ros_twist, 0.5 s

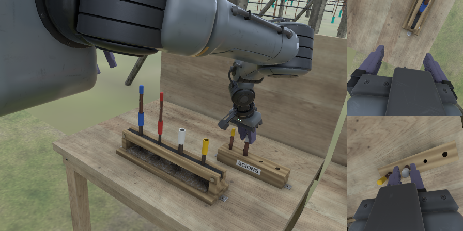R 668 -190 126, 41 -7 -91, -18 -98 0, 25. L 476 323 298, 11 -41 -91, -97 -25 0, 94. Base. Camera -220 -513 627, 73 53 -43, 61 -79 6

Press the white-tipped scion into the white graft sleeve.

right_twist: {linear: {x: 0.000, y: 0.000, z: 0.026}, angular: {x: 0.00, y: 0.00, z: 0.00}}
right_gripper: {position: 0.000}
left_twist: {linear: {x: 0.000, y: 0.000, z: 0.000}, angular: {x: 0.00, y: 0.00, z: 0.00}}
left_gripper: {position: 0.094}
cmd_vel: {linear: {x: 0.000, y: 0.000}, angular: {z: 0.000}}
